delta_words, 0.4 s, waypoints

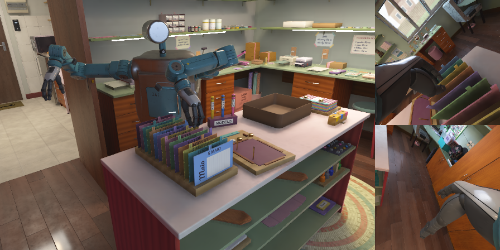R -668 336 1262, 0 100 0, -17 0 -99, 96, tips 15 -12 123, 21 106 124, 4 106 125. L 11 374 927, 8 99 -10, -62 12 78, 13, tips 15 -33 124, 21 -60 125, 4 -61 125. Base. Camera 1385, -1 38 93, 100 3 0

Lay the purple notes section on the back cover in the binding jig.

R right 0 L right 3 down 75 away 1 tipaway 0 open 1t500500500i500500500m500500500 B500500500
